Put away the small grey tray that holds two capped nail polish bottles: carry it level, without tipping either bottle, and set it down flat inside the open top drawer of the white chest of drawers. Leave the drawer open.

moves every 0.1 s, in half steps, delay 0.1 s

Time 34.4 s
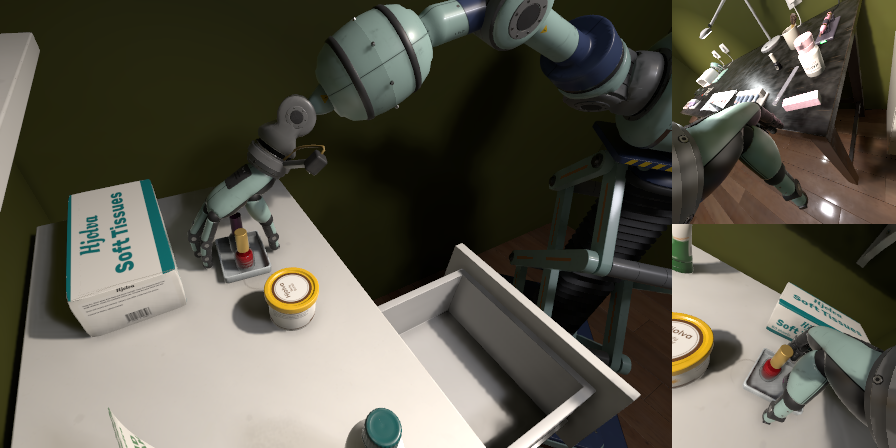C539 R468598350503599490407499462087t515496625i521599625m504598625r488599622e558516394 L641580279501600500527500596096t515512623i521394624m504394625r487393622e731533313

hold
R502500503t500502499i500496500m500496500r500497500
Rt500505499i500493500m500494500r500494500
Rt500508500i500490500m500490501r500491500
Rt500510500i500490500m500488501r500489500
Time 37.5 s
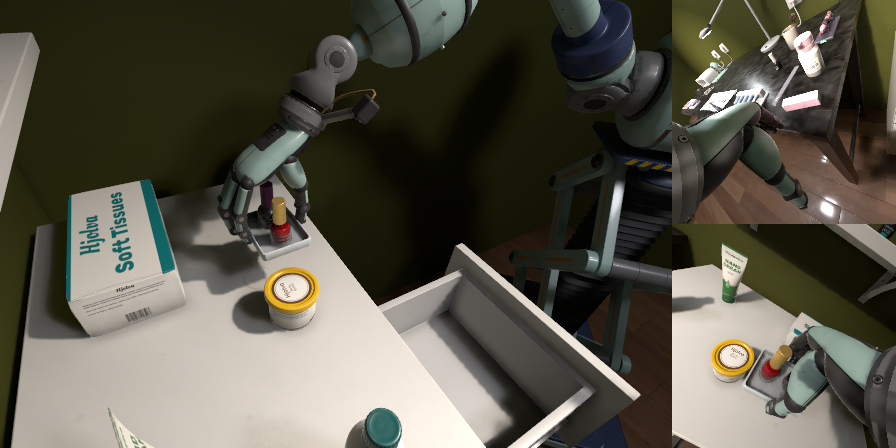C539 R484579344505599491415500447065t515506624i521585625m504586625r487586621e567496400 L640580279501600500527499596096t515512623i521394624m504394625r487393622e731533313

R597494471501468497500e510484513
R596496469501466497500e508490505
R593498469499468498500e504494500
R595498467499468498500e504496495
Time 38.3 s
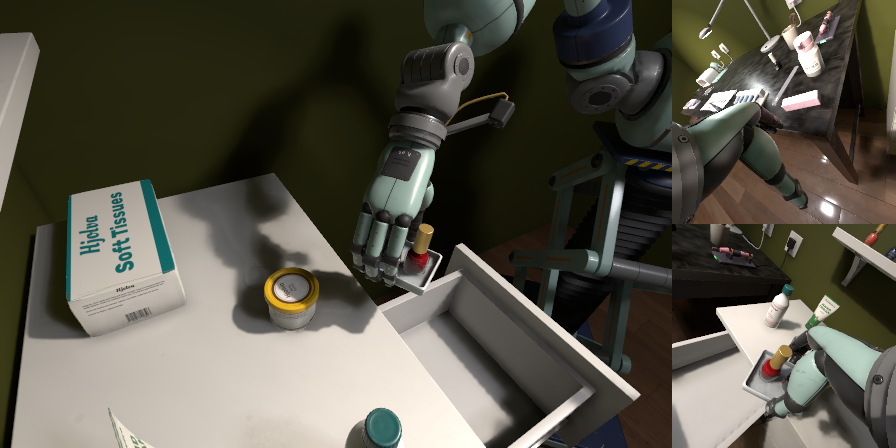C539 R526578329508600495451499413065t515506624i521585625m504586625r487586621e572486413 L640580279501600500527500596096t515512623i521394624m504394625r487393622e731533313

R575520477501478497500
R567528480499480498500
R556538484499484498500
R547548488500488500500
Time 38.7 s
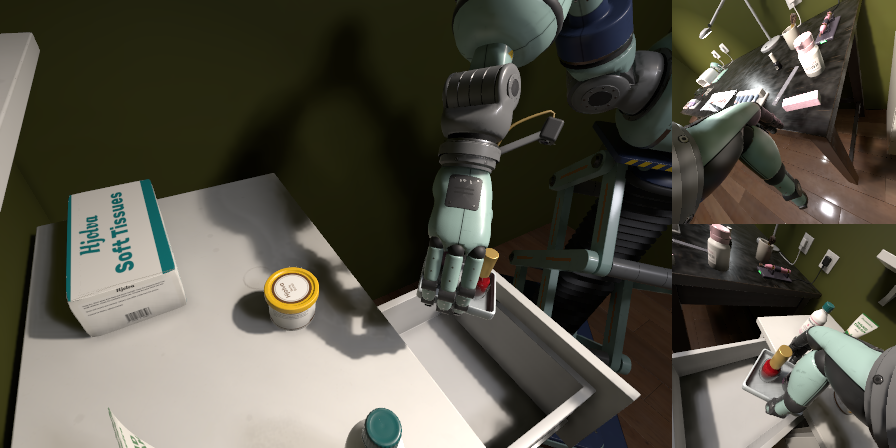C539 R543582323510599497467500406065t515506624i521585625m504586625r487586621e573486411 L640580279501600500527500596096t515512623i521394624m504394625r487393622e731533313

R534558491
R525566494
R513576499
R507586503
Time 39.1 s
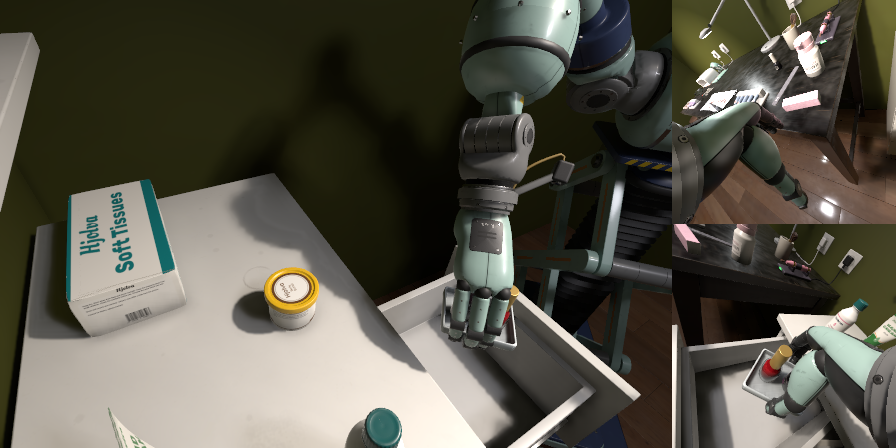C539 R551595320510599497472500404065t515506624i521585625m504586625r487586621e569491405 L641580279501600500527500596096t515512623i521394624m504394625r487393622e731533313

R503592505
R500596504
R499596506
R499590506
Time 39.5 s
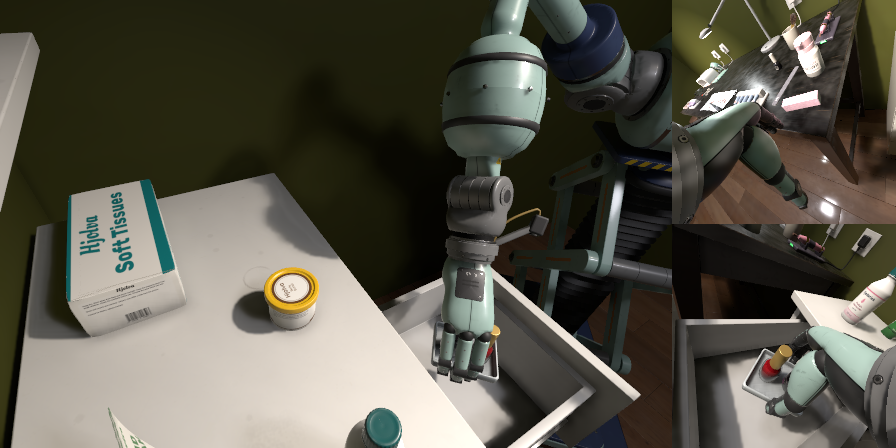C539 R552616320510599498472500404065t515506624i521585625m504586625r487586621e561505399 L640580279501600500527500596096t515512623i521394624m504394625r487393622e731533313

R499576506
R500562504e489564467
R500542504
R502526503
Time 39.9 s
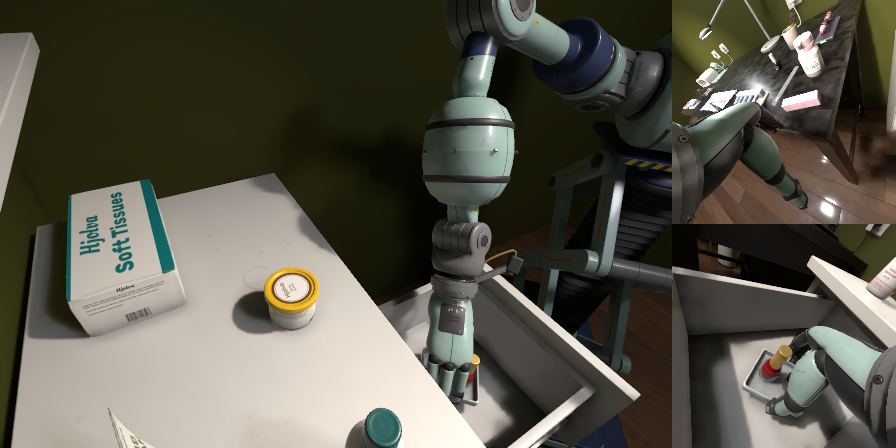C539 R552634320510599497472500404065t515506624i521585625m504586625r487586621e555520396 L640580279501600500527500596096t515512623i521394624m504394625r487393622e731533313

R500514504
R500510504
R500510504
hold
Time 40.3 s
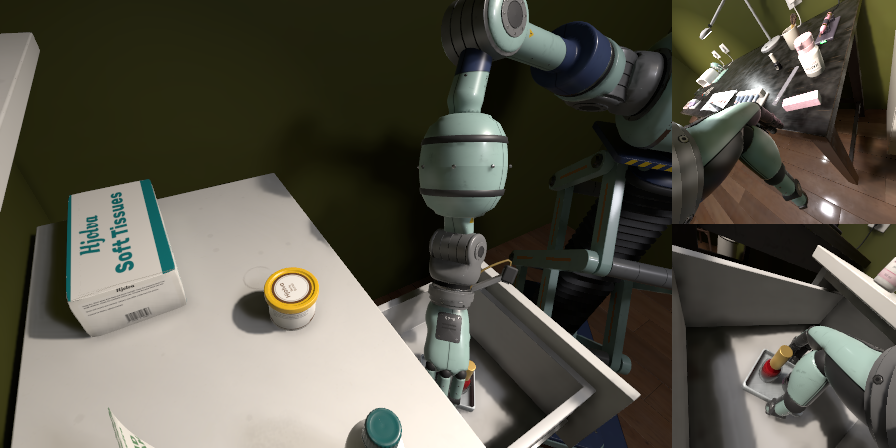C539 R552637320510599496472499404065t515505624i521585626m504585625r487586621e554524395 L641580279501600500527500596096t515512623i521394624m504394625r487393622e731533313

hold
R501504506t500510500i500496500m500499500r500499500
R501500506t500501500i500501500m500500501r500501500
R500498504t500499500m500501500
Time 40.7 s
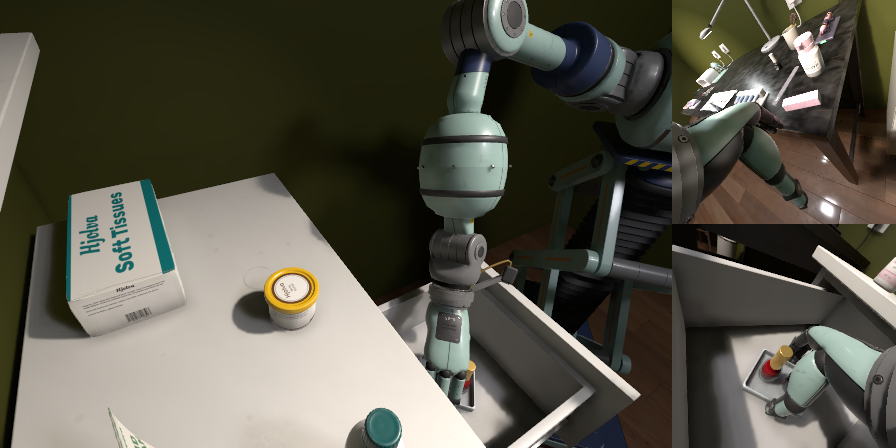C539 R552637320510599496472499404065t515505624i521585626m504585625r487585621e554524396 L641580279501600500527500596096t515512623i521394624m504394625r487393622e731533313

Ri500501500r500501500
Rt500499500i500501500m500502500r500502500
Ri500502500
Rt500496500i500505500m500506500r500505500
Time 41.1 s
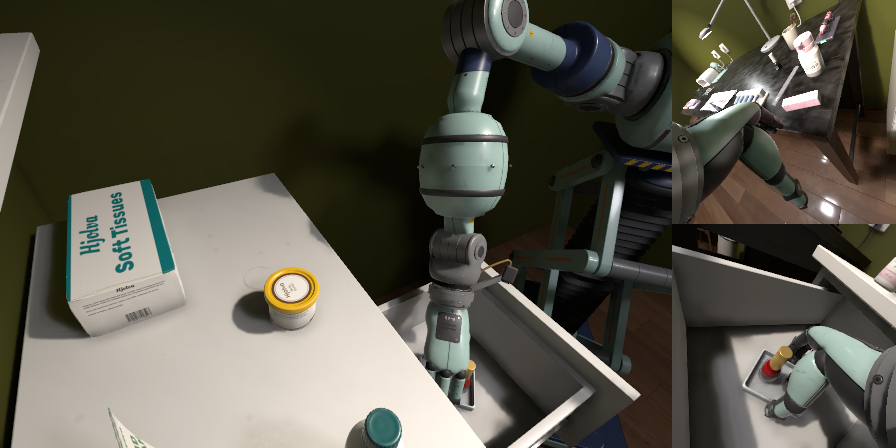C539 R552637320510599496472499404068t515502624i521586625m504586625r487587621e554523395 L640580279501600500527500596096t515512623i521394624m504394625r487393622e731533313

Rt500493500i500509500m500512500r500509500
R499486503t500494500i500508500m500515500r500509500
R501468502t500498500m500513500
R501442502i500502500m500503500
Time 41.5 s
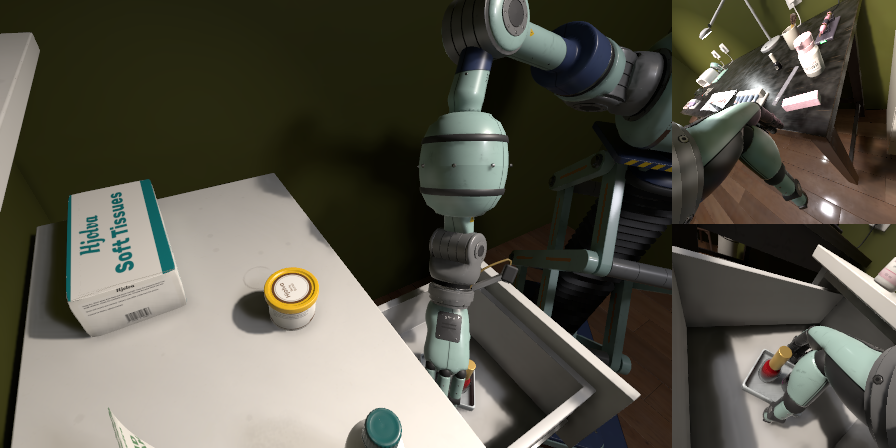C539 R552636320510599497472500404084t515496624i521595626m504596625r487595621e554523396 L640580279501600500527500596096t515512623i521394624m504394625r487393622e731533313

R501420502m500497501
R501404502
R501396502m500497500
R501390502
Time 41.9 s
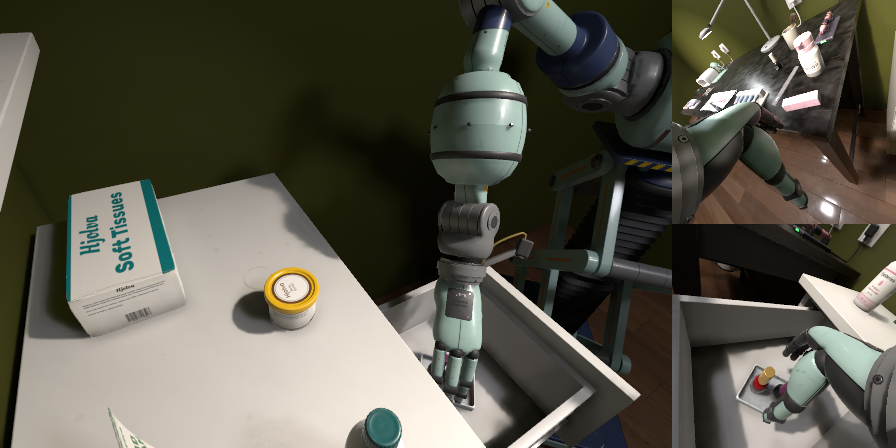C539 R552621320510599497472500404086t515497624i521597626m504598625r487597621e558510399 L640580279501600500527500596096t515512623i521394624m504394625r487393622e731533314

R501392502
R501400502
R501412502
R501432502
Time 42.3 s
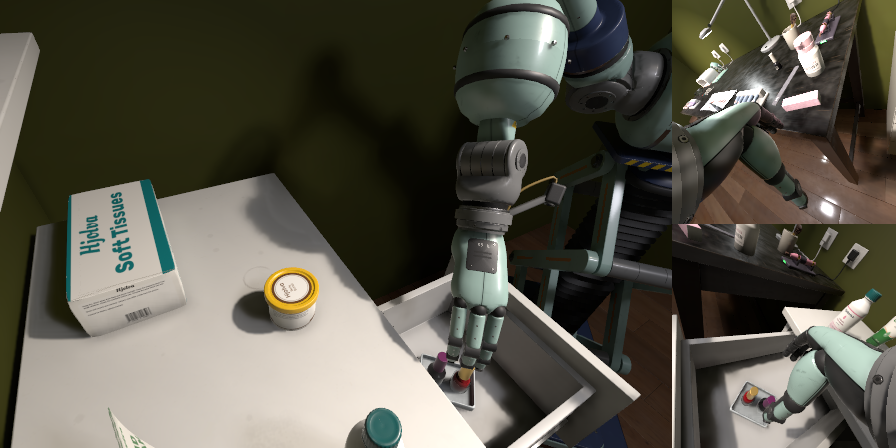C539 R552598320510599497472500404085t515497624i521597626m504597625r487597621e568493404 L641580279501600500527500596096t515512623i521394624m504394625r487393622e731533313

R499458503e510494489
R499478503
hold
hold
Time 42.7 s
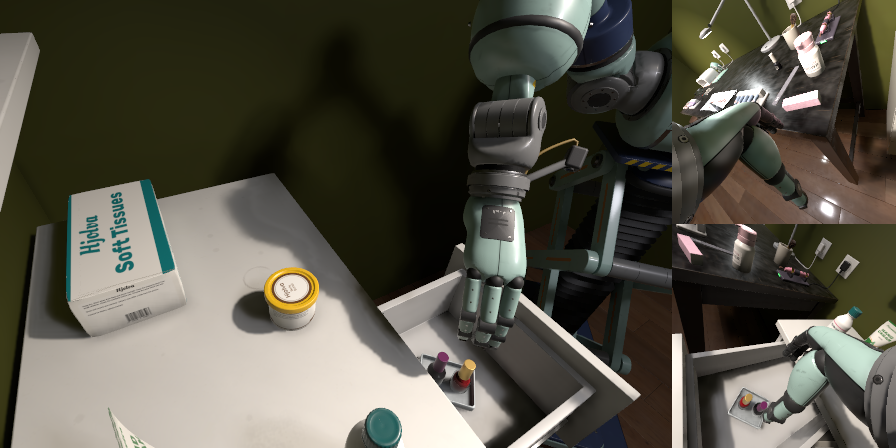C539 R552588320510599497472500404085t515497624i521597626m504597625r487597621e572488408 L640580279501600500527500596096t515512623i521394624m504394625r487393622e731533313

hold
hold
hold
R501498502
hold
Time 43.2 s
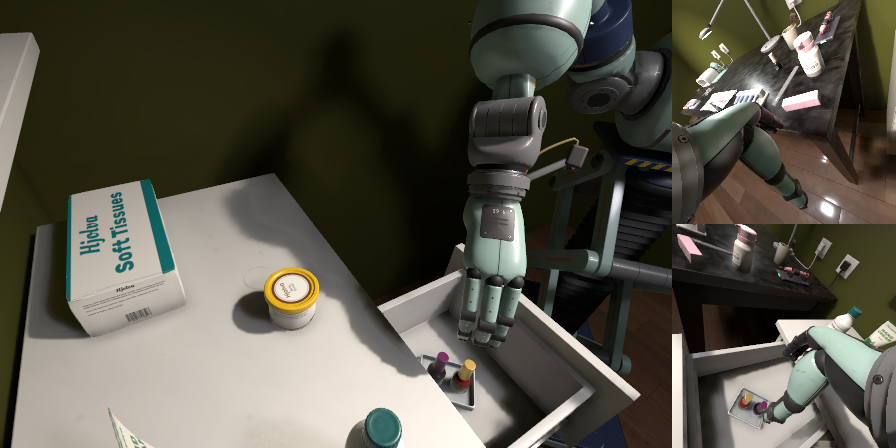C539 R552588320510599497472500404085t515497624i521597626m504597625r487597621e572488408 L640580279501600500527500596096t515512623i521394624m504394625r487393622e731533313

R501498502
hold
hold
hold
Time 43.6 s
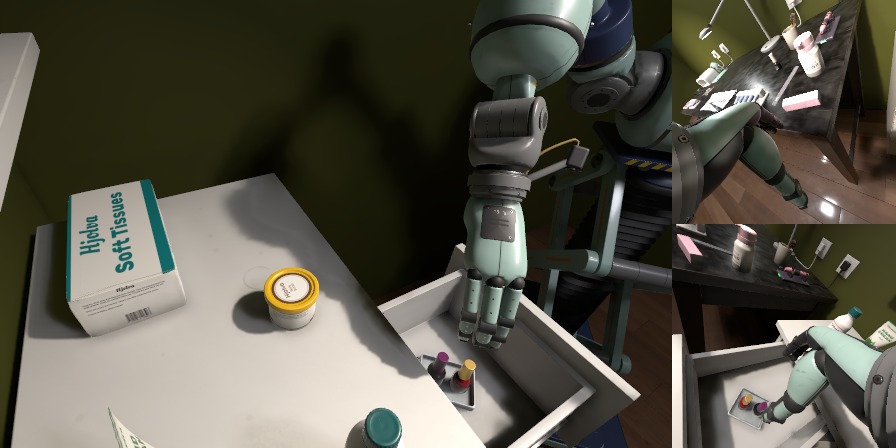C539 R552588320510599497472500404085t515497624i521597626m504597625r487597621e572488407 L640580279501600500527500596096t515512623i521394624m504394625r487393622e731533313

hold
hold
hold
hold
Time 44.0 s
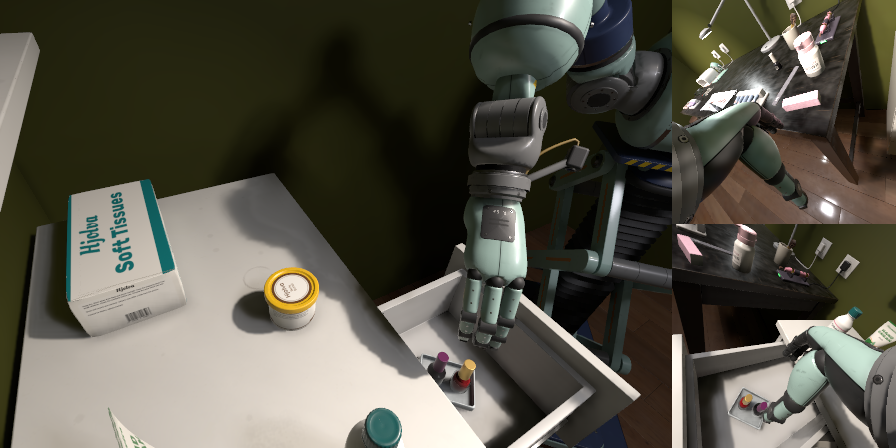C539 R552588320510599497472500404085t515497624i521597626m504597625r487597621e572488407 L640580279501600500527500596096t515512623i521394624m504394625r487393622e731533313

done
